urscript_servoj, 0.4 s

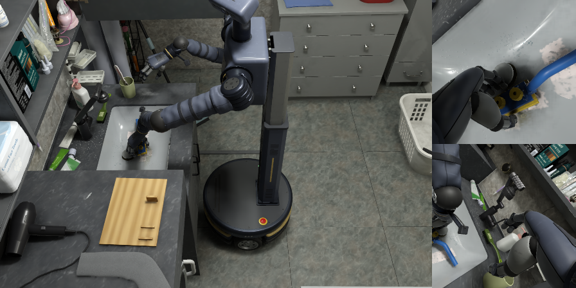R joints 1 25 -6 134 35 -63 -18, 483 -161 1018, 49 9 -87, 65 63 43, 72, tips 15 3 124, 24 90 125, 6 90 125, -10 40 66, -21 39 60. L joints 67 4 -123 60 51 -52 101, 553 35 719, -19 -3 -98, -94 -27 19, 58, tips 15 -12 124, 21 -81 125, 4 -89 126, -13 -82 122, -27 -84 110. Torso joints 771. Base. Camera 88 1351 2323, 4 -64 -77, -100 -2 -3
servoj([0.0155, 0.4421, -0.1100, 2.3358, 0.6069, -1.0934, -0.3178]) # right
rq_move(63) # right
set_thumb([0.015, 0.003, 0.124]) # right
set_index([0.024, 0.090, 0.125]) # right
set_middle([0.006, 0.090, 0.125]) # right
set_ring([-0.010, 0.040, 0.066]) # right
set_little([-0.021, 0.039, 0.060]) # right
servoj([1.1708, 0.0696, -2.1392, 1.0453, 0.8898, -0.9075, 1.7714]) # left
rq_move(101) # left
set_thumb([0.015, -0.012, 0.124]) # left
set_index([0.021, -0.081, 0.125]) # left
set_middle([0.004, -0.089, 0.126]) # left
set_ring([-0.013, -0.082, 0.122]) # left
set_little([-0.027, -0.084, 0.110]) # left
set_torso([0.771])
set_base([0.000, 0.000, 0.0000])

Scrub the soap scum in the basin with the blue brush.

servoj([0.0162, 0.4412, -0.1116, 2.3330, 0.6060, -1.0922, -0.3187]) # right
rq_move(64) # right
set_index([0.024, 0.091, 0.125]) # right
set_middle([0.006, 0.091, 0.125]) # right
servoj([1.1311, 0.0715, -2.0871, 1.0734, 0.7706, -0.9885, 1.8304]) # left
rq_move(171) # left
set_thumb([0.017, -0.035, 0.120]) # left
set_index([0.020, -0.068, 0.124]) # left
set_middle([0.004, -0.082, 0.125]) # left
set_ring([-0.013, -0.081, 0.122]) # left
set_little([-0.028, -0.082, 0.110]) # left
set_base([0.000, 0.000, -0.0002])
